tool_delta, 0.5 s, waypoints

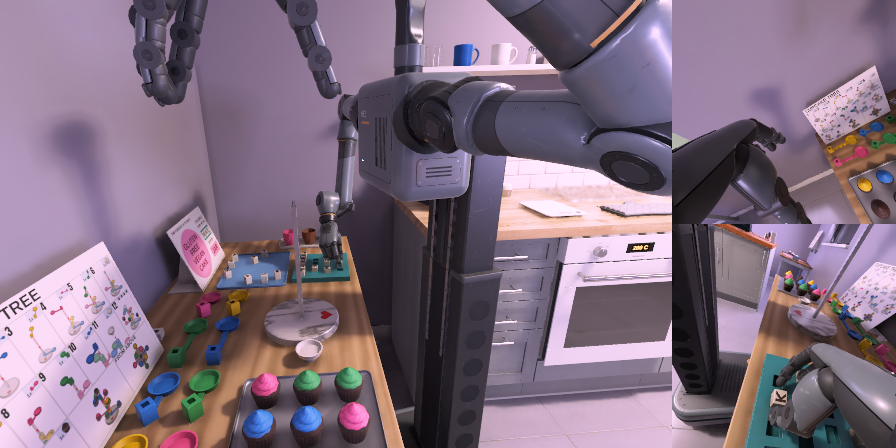R -6 506 1123, 25 97 0, -26 7 -96, 16, tips 17 23 123, 25 68 125, 6 44 68, -13 41 61. L -63 -22 282, 0 100 0, 97 0 23, 96, tips 17 13 122, 29 -106 123, 6 -107 125, -18 -107 121. Base. Camera 549, -1 31 95, 100 3 0

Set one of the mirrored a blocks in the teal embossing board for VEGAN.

R482500469498498507501t500499500i500501500m500500506r500499506 L500500500 B500500500
